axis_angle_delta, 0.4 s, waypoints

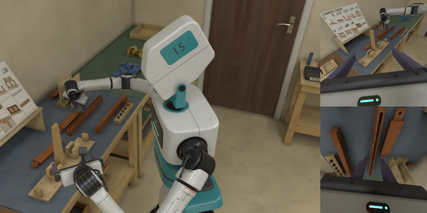R 458 -610 116, -10 -51 -86, 83 -51 21, 44. L 475 90 353, 21 -87 -44, -97 -24 0, 128. Base. Camera 382 1006 1194, -20 -80 -56, -97 22 2

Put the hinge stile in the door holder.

right position: -0.4 -3.4 -7.7; rotation: 0.75 -0.62 0.24 1.9
left position: 0.0 0.0 0.0
base: 0.0 0.0 0.0
